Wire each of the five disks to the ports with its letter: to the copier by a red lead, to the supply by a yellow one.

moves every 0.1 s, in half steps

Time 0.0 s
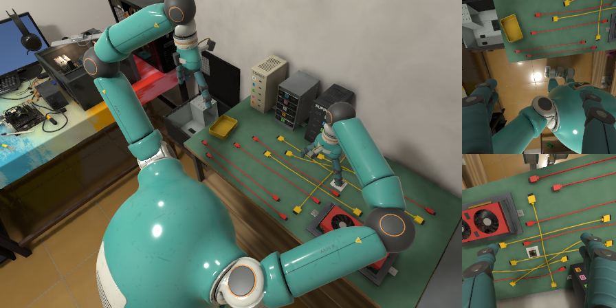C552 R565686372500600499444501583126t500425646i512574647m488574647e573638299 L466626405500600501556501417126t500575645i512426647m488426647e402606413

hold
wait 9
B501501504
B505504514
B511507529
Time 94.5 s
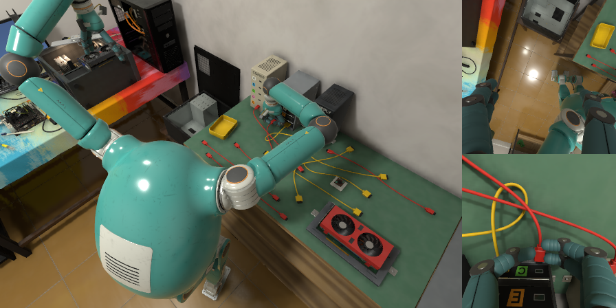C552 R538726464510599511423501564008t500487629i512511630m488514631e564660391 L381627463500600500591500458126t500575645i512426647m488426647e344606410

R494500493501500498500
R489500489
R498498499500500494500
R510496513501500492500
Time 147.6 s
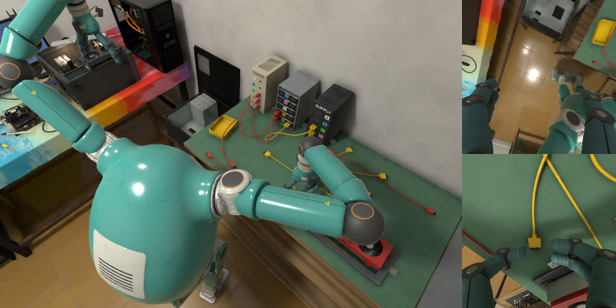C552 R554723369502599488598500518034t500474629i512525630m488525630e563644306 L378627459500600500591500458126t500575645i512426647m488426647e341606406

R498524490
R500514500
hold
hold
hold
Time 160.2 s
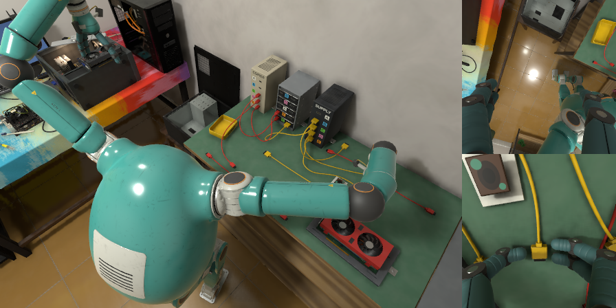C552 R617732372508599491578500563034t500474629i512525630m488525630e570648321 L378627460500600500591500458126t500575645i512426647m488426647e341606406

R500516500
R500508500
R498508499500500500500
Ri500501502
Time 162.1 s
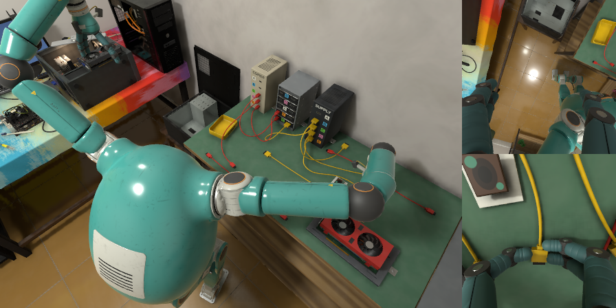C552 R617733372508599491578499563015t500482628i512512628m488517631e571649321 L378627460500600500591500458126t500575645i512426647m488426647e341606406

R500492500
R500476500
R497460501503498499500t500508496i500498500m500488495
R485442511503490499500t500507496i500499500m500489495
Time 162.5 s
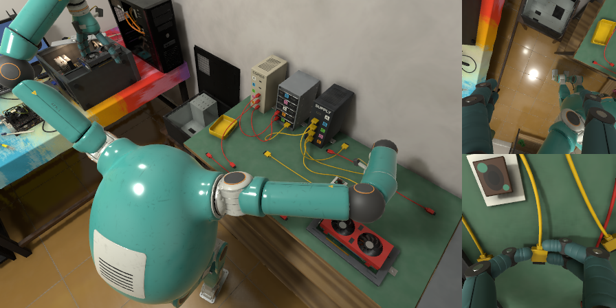C552 R617728372508599492577499563015t500482629i512512629m488517631e570648319 L378627460500600500591500458126t500575645i512426647m488426647e341606406

R468430525500480500500
R453430541498470499500
R442438551498462499500
R437442556498460499500
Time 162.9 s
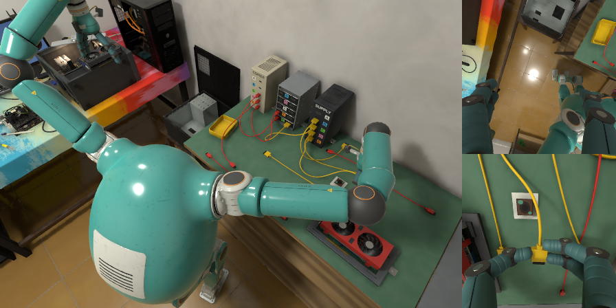C552 R607714380510599494562498578016t500482629i512513629m488517631e568645317 L378627460500600500591501458126t500575645i512426647m488426647e341606406

R435444557500460500500
R435444557500458500500
R436444555500458500500
R436446555499460502500
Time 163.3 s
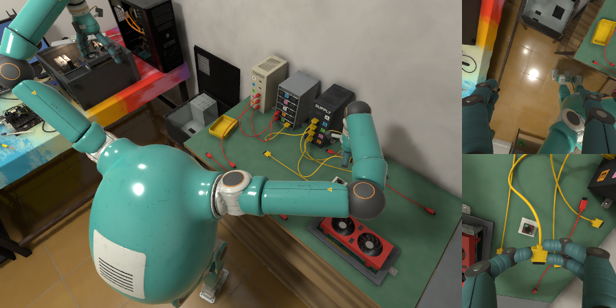C552 R593701393513599497534498594016t500482629i512513629m488517631e570645321 L378627460500600500591501458126t500575645i512426647m488426647e341606406

R435448557499458502500
R433454561500456500500
R432462565498456499500e507494555
R432476569498454499500e506494563
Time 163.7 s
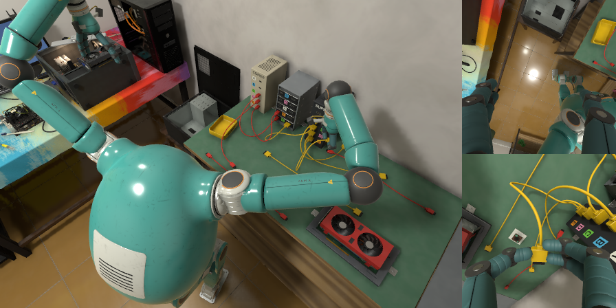C552 R578691406513599501502499600016t500482629i512513629m488517631e572645332 L378627460500600500591501458126t500575645i512426647m488426647e341606406

R433488576500452500500
R435498577500452500500
R435498577500452500500
R434498579503452499500
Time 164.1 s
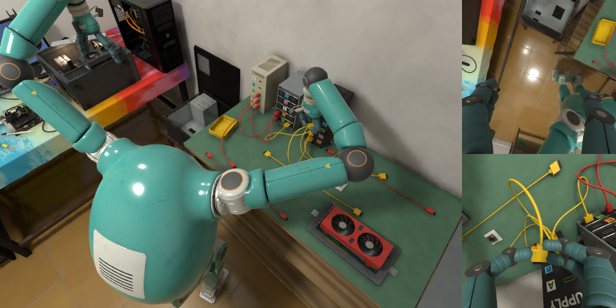C552 R563689423512599505465500594016t500482629i512513629m488517631e572645349 L378627460500600500591501458126t500575645i512426647m488426647e341606406

R434500579503450499500
R435502577500450500500
R436510575500452500500e480500574
R447534565500460500500e483510562
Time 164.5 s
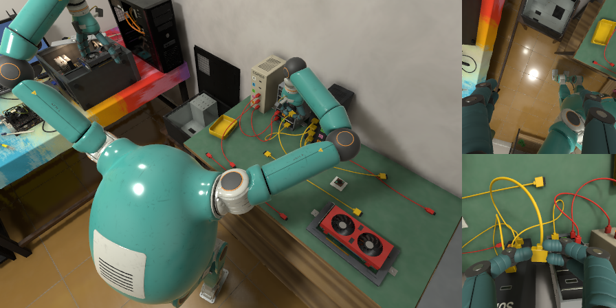C552 R549690440509599509433499574016t500482629i512513629m488517631e568646366 L378627460500600500591501458126t500575645i512426647m488426647e341606406

R459560550503470499500e490524544
R479584530502482501500
R498596514t500508496m500488494
R513584516t500507496
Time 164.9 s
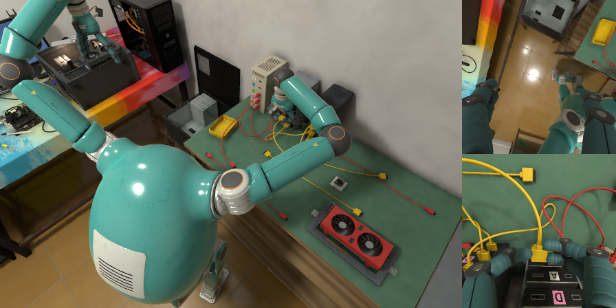C552 R544707448508599511422499563016t500482629i512513629m488517631e567653373 L378627460500600500591501458126t500575645i512426647m488426647e341605406

R523564523
R526538526
R523516523
R514502512501500498500
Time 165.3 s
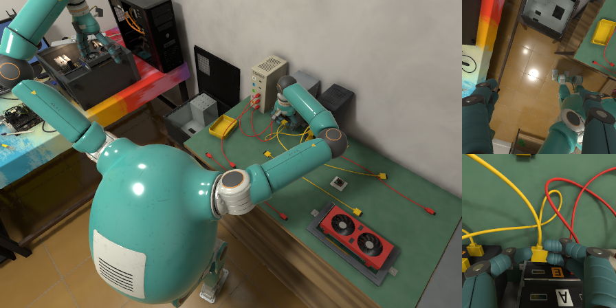C552 R549716453508599511422499563016t500482629i512513629m488517631e567658376 L378627460500600500591500458126t500575645i512426647m488426647e341605406

hold
hold
R500500500
hold
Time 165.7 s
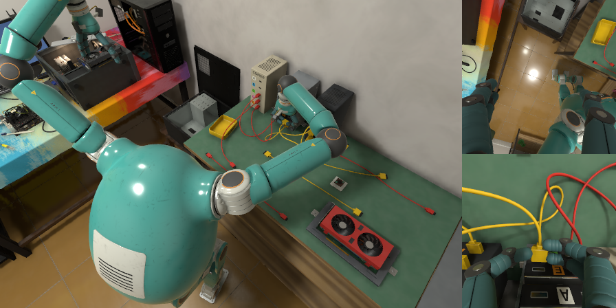C552 R549716454508599511422499563016t500482629i512513629m488517631e567658376 L378627460500600500591500458126t500575645i512426647m488426647e341605406

hold
R504500506497500501500
R508500512496500500500
R510500513
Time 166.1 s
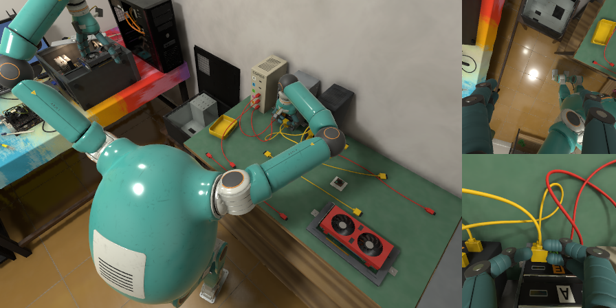C552 R550716455508599510422500563016t500482629i512513629m488517631e566658378 L378627460500600500591500458126t500575645i512426647m488426647e341605406

R510500508
R508500508
R508500508
R508500508
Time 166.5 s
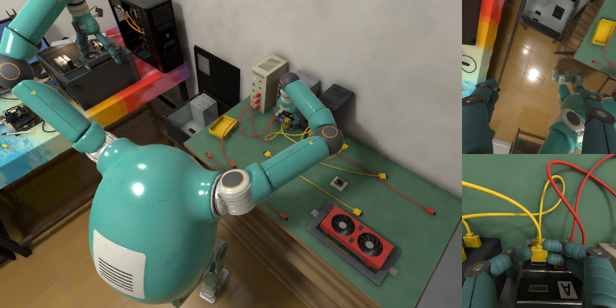C552 R552717457508599509422501563016t500482629i512513629m488517631e565659379 L378627459500600500591500458126t500575645i512426647m488426647e341605406

R508500508
Rt500509496i500497499m500487493
R507500505t500510495i500496498m500486492
Rt500511494m500485492
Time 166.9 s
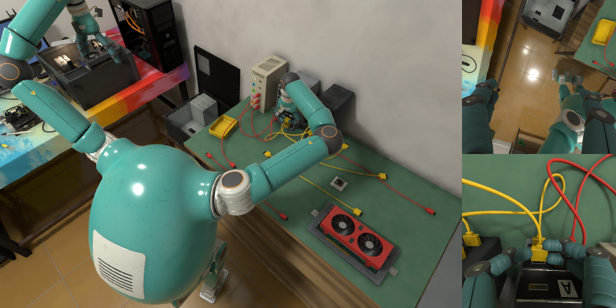C552 R552716457508599509422501563015t500482629i512513629m488517631e565659379 L378626459500600501591500458126t500575645i512426647m488426647e341605406

hold
hold
R511500509
R514500512
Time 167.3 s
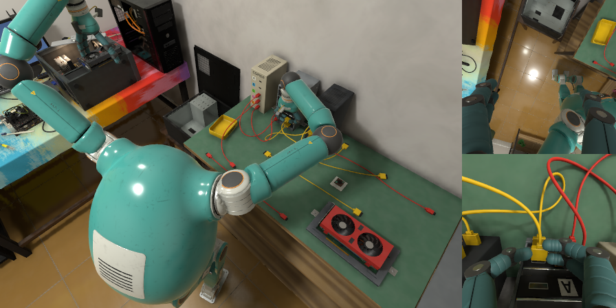C552 R552716457508599509422501563015t500482629i512512629m488517631e565659380 L378626459500600501591500458126t500575645i512426647m488426647e341605406

R515500515e495492507
R519502517e495492507
R521500517i500493497m500487495e495502511
R521500517e496506509
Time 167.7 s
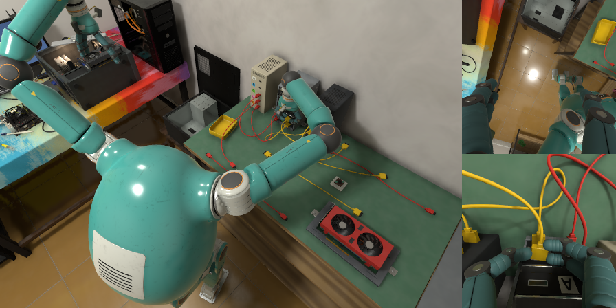C552 R553716459508599508422501562016t500482629i512514629m488517631e564658381 L378627459500600500591500458126t500575645i512426647m488426647e341606407

R520500515e497502507
Re498500506
R515500511
R510500506
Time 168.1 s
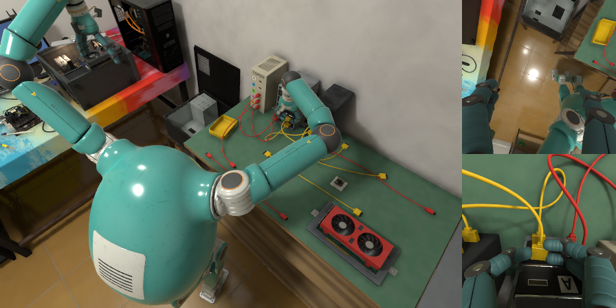C552 R553716459508599509422501562016t500482629i512514629m488517631e564659381 L378627459500600501591500458126t500575645i512426647m488426647e341606407

R504500502
R501500498
R501502498
R501502498
Rt500510494i500495497m500488494
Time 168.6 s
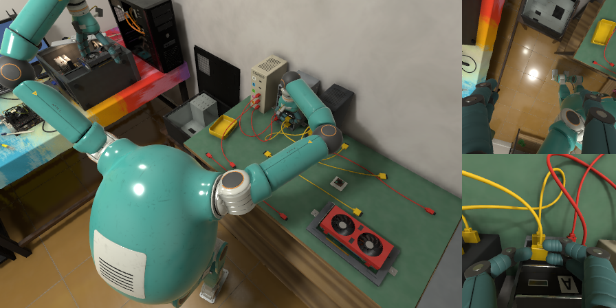C552 R553716458508599510422501563016t500482629i512513629m488517631e565659380 L378627460500600500591500458126t500575645i512426647m488426647e342606407

Rt500508496i500497499m500490496
Rt500506497m500493497
Rt500502499i500499500m500497499
Rt500499500i500501500m500501500
Rt500498500i500502500m500502500
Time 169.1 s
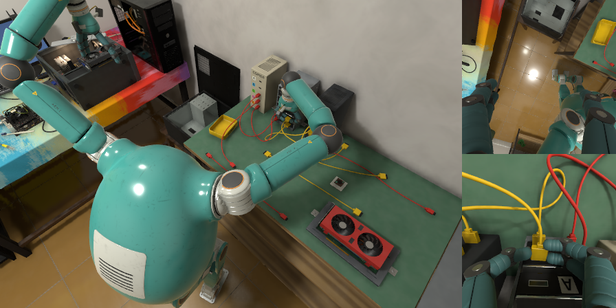C552 R553716458508599509422501563018t500481629i512514629m488518631e565659380 L378627460500600500591500458126t500575645i512426647m488426647e342606407

Rt500496500i500503500m500503500
Rt500495500i500504500m500504500
R500500500t500494500i500511500m500508499
Ri500510501
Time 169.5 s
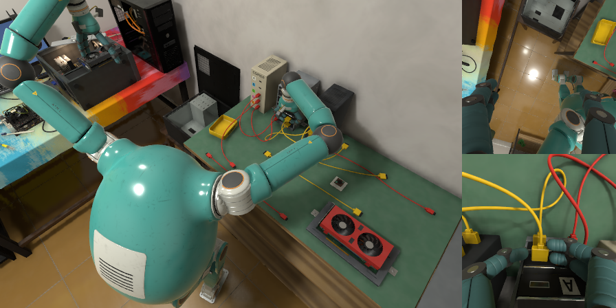C552 R553717458508599509422501563030t500475629i512521629m488524631e565659380 L378627460500600500591500458126t500575645i512426647m488426647e342606407

Ri500507501m500504499
Ri500502501m500501500
R498496499m500499500
R489482489
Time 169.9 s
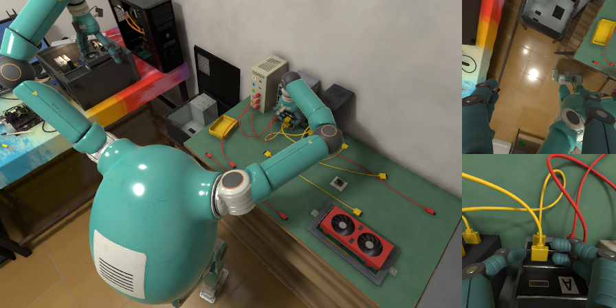C552 R553716458508599509422501563035t500474629i512525630m488526631e565658380 L378627460500600500591500458126t500575645i512426647m488426647e342606407

R482464482
R479440478
R480420481499498502500e498460490
R484408480499492502500
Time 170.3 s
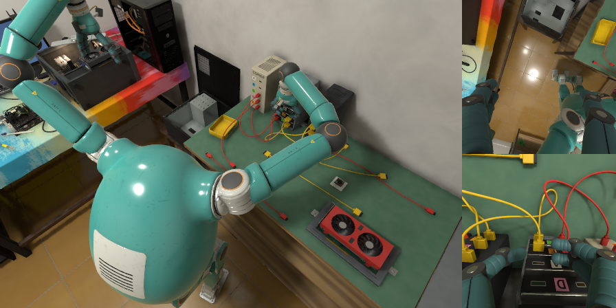C552 R548701453508599510421500562034t500473629i512525630m488525630e566653377 L378626460500600501591500458126t500575645i512426647m488426647e341606406

R483412478500482500500
R478448465498462499500
R472484453500442500500
R471508451500434500500
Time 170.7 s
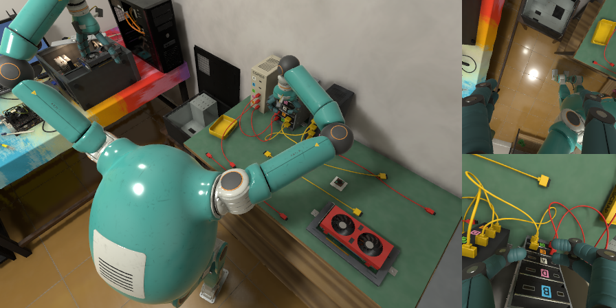C552 R543692445504599512405500532034t500474629i512525630m488525630e567648371 L378627460500600500591500458126t500575645i512426647m488426647e341606407

R471516451500434500500e516502457
R471520451499432502500e514500456
R471522451499432502500
R473524452500434500500
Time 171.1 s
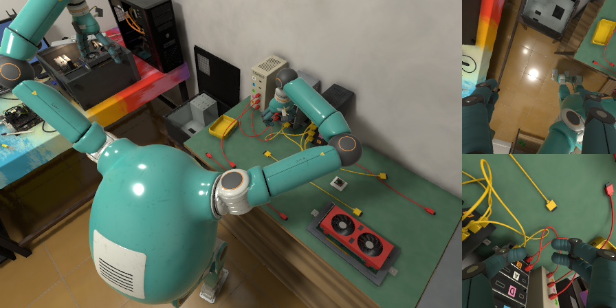C552 R536696434497599512402500481034t500474629i512525630m488525630e570649362 L378627460500600500591500458126t500575645i512426647m488426647e341606407

R473528452498434499500
R470532453498432499500
R471540455500434500500
R478564465499450502500
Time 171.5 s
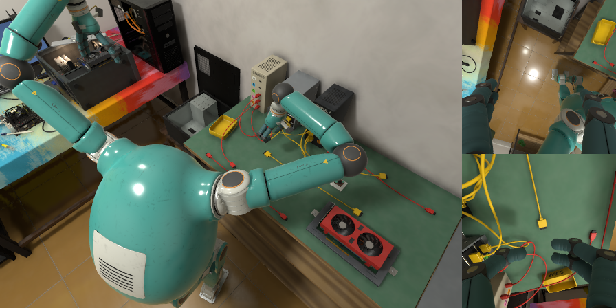C552 R530705424492599510422500437034t500474629i512525630m488525630e573652355 L378627460500600500591500458126t500575645i512426647m488426647e341606407

R488584478499468502500
R494586489500484500500e505520493
R497576497
R500556500
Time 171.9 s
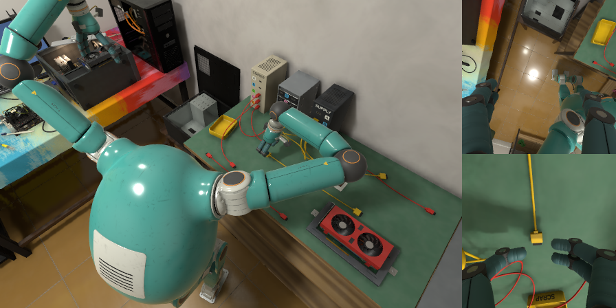C552 R529722421491599508430499429034t500474629i512525630m488525630e574657353 L378627460500600500591500458126t500575645i512426647m488426647e341606406

R500538500
R500518500
hold
hold
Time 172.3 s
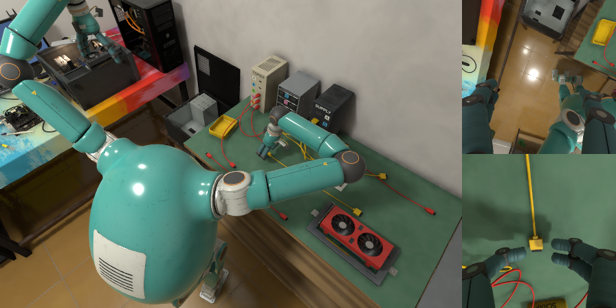C552 R529726421491599508430499429034t500474629i512525630m488525630e574659354 L378627460500600500591500458126t500575645i512426647m488426647e341606406

R505514504500496500500
R508528508501492498500
R507530505
R504526502
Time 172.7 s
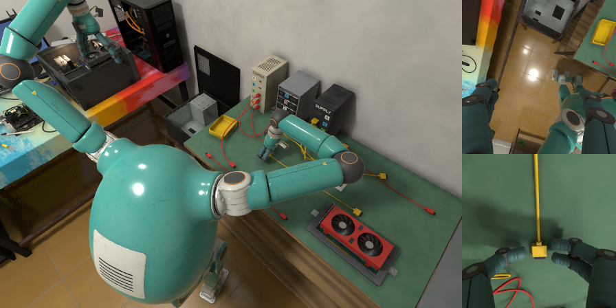C552 R530731422491599508432500427034t500474629i512525630m488525630e574661355 L378627460500600500591500458126t500575645i512426647m488426647e341606406

R502520501
R500514500
R500508500
hold
Rt500504500i500498502m500496500
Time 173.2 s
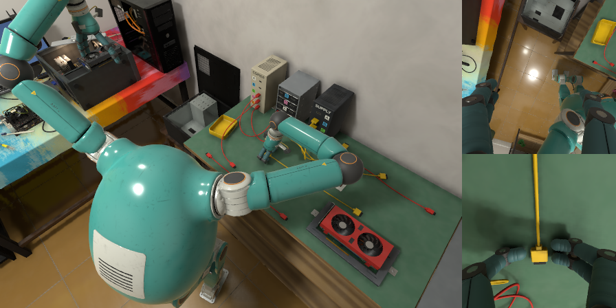C552 R530733422491599508432500427034t500474629i512524629m488525630e574662355 L378627459500600500591500458126t500575645i512426647m488426647e341606406

Rt500512500i500490502m500488500
Rm500488500
Rt500509500i500490502m500489500
Rt500497499i500502501m500498498
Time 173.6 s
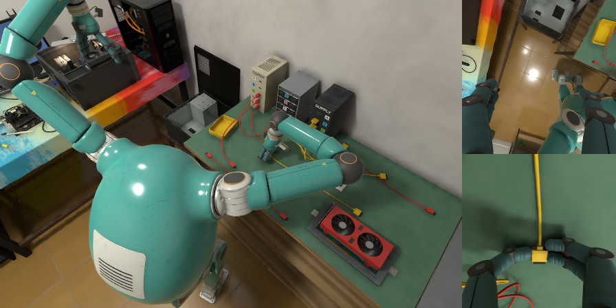C552 R530733422491599508432500427017t500482630i512515629m488518632e574662355 L378627459500600500591500458126t500575645i512426647m488426647e341606406

Rt500501497i500501500m500494496
Rt500507494i500499498m500490494
Rt500509495i500497499
Rt500512495i500494499m500488495
